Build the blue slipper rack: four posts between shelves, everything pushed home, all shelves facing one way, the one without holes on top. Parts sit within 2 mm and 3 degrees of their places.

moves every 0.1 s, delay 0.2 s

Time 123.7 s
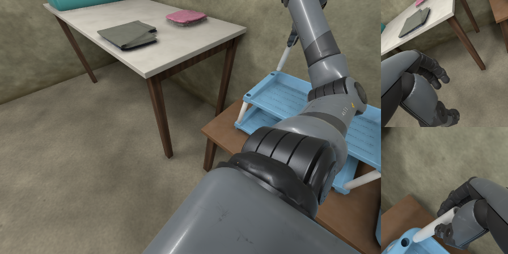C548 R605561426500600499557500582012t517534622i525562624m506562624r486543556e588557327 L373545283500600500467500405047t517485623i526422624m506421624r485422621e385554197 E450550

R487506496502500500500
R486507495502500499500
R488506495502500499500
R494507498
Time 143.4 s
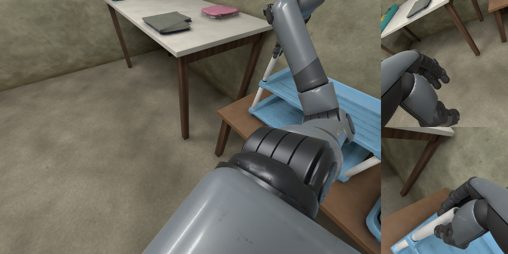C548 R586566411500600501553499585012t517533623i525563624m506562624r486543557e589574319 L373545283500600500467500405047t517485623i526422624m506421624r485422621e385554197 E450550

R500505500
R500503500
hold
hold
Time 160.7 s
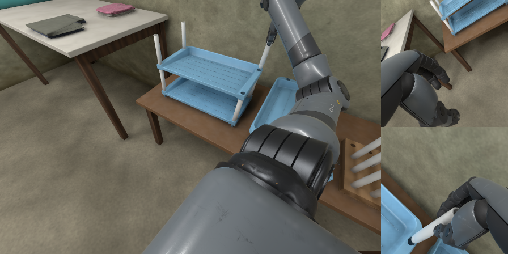C548 R587564435503600504537495593012t518533623i525561625m506560624r486542557e583561331 L373545283500600500467500405047t517485623i526422624m506421624r485422621e385554197 E450550

R501505500
R501505500
R501506501t507546472i498470485
R501506501
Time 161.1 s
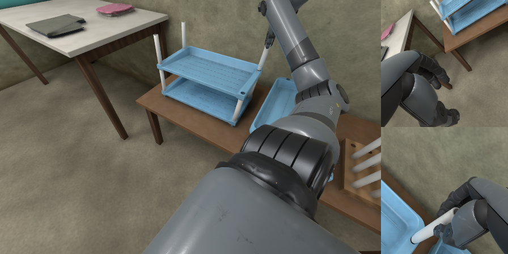C548 R587567435503600504537495593012t518533623i525561625m506560624r486542557e584562331 L372545283500600500467500405047t517485623i526422624m506421624r485422621e385554197 E450550

R501505500
R500503500
hold
R500500500
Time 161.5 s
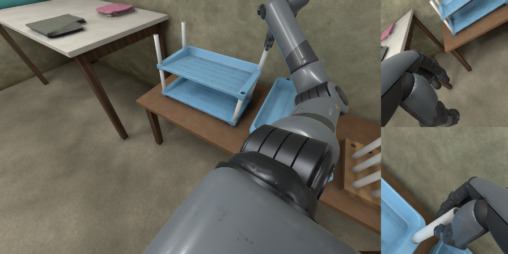C548 R587569436503600504537495593012t518533623i525561625m506560624r486542557e584563330 L372545283500600500467500405047t517485623i526422624m506421624r485422621e385554197 E450550

hold
Rt505536482i498477490m500479488
R500502500t501513496i499492498m500492497
R500504500t500499500i500501500m500501500
R500505500t500499500i500501500
R500505500t500499500i500502500m500502500
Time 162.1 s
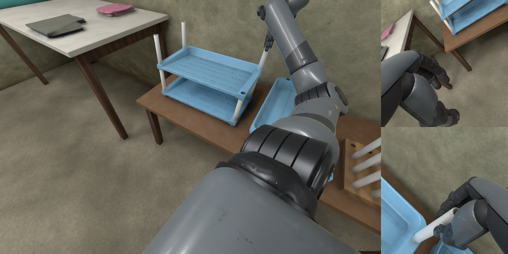C548 R587570436503600504537495593014t518531623i525562625m506561625r486542557e584564330 L372545283500600500467500405047t517485623i526422624m506421624r485422621e385554197 E450550

R500508500502500500500t500499500i500502500m500502500
R500511500504500499500t500496500i500505500m500505500r500499501
R500515500506500498500t500489500i501511499m500511500r500499505
R500516501507500498500t500488500i501511499m500512499r500498506
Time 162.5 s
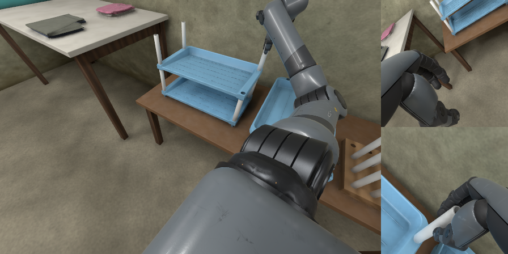C548 R587573436503600507537492593020t518528623i525566625m506564625r487542557e584567328 L372545283500600500467500405047t517485623i526422624m506421624r485422621e385554197 E450550

R500516501506500498500t499492501i501507500m500508500r500498506
R500514500505500498500t499497500r500499505
R500513500
R500514500
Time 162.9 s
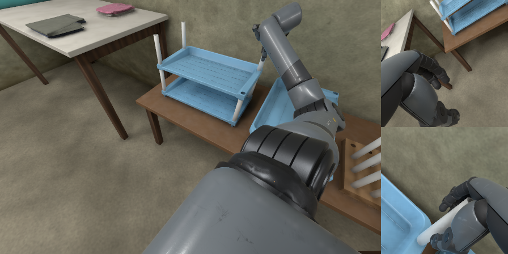C548 R587580437507599516537483591042t517517624i526576625m506576625r487540564e585573324 L372545283500600500467500405047t517485623i526422624m506421624r485422621e385554197 E450550

R500516500r500500501e502504495
R501519500
R502519500498500501500
hold
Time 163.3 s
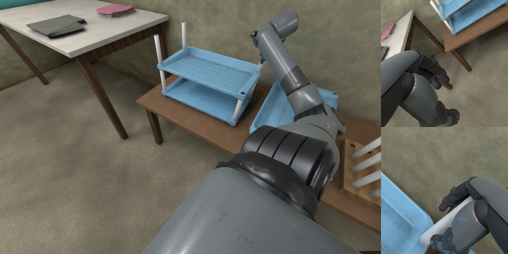C548 R587581437507598518536480591042t517518623i526576625m506576625r487540566e586574324 L373545283500600501467501405047t517485623i526422624m506421624r485422621e385554198 E450550

hold
R502504501
R501489500
R500469501497500500500
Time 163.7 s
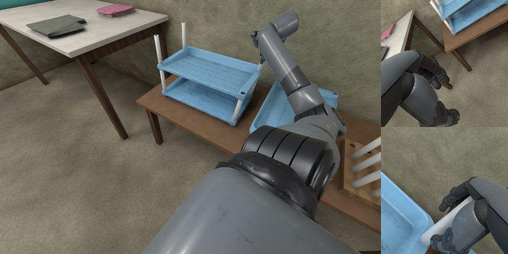C548 R587581437506598517536482591042t517518623i526576625m506576625r487540566e586574324 L373545283500600501467501405047t517485623i526422624m506421624r485422621e385554198 E450550

R500450499496500501500
R500443498494500502500
R503446497493500502500e493459520
R513457489493502502500e497468510
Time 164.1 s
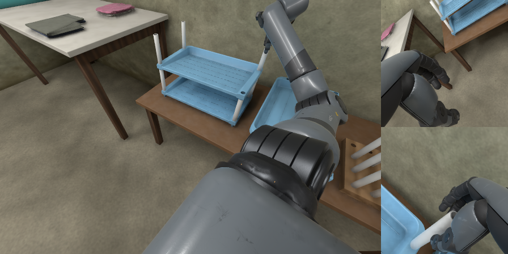C548 R587563436505599511537488592042t517518623i526576625m506576625r487540566e584564330 L373545283500600500467500405047t517485623i526422624m506421624r485422621e385554197 E450550

R525469477494504502500e502483501
R534483468496506502500e506502493
R538496464497507502500e511511487
R540503462498508501500
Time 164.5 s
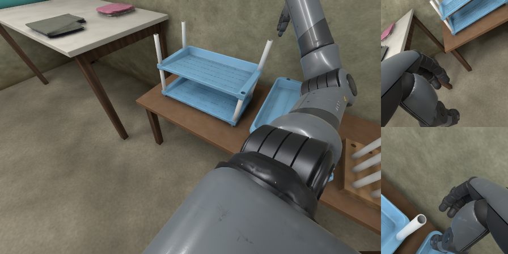C548 R596549427501600502542497591042t517518623i526576625m506576625r487540566e584556331 L372545283500600500467500405047t517485623i526422624m506421624r485422621e385554197 E450550

R540504461499509500500
R540504461499509500500
R540505461499509500500
R540507462500509500500
